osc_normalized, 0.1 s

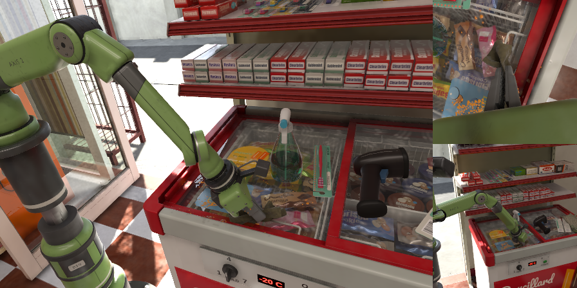R 611 4 4, 46 20 -87, 39 -92 0, 5. Camera 707 -466 488, -30 80 -51, 95 28 -13

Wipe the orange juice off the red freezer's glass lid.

[0.090, 0.055, -0.001, 0.009, -0.038, 0.025, 0.87]
